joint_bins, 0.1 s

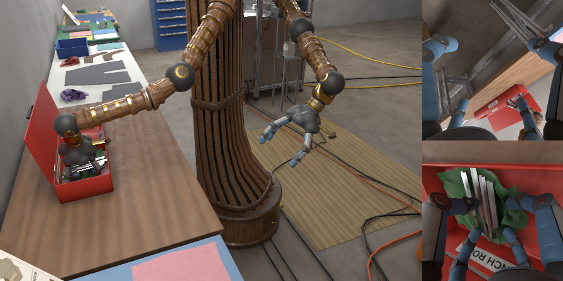R joints 93 49 55 47 -66 -84 -39, -302 -838 890, -34 31 -88, -1 -94 -33, 70, tips 0 -45 179, 45 0 179, 0 45 179, -45 0 179. L joints -49 60 -34 27 65 -75 -170, 407 -547 990, -44 -39 -81, 69 -72 -2, 160, tips 0 89 179, 90 0 179, 0 -90 179, -90 0 179. Torso joints 530. Base. Camera 643 -1505 1599, -41 76 -51, 89 46 -3

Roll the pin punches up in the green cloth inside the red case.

129 128 128 127 128 129 129 91 128 128 128 128 128 128 128 128 128 128 128 128 128 128 128 128 128 128 128 208 128 128 128 128 128 128 128 128 128 128 128 128 128 128 128 128
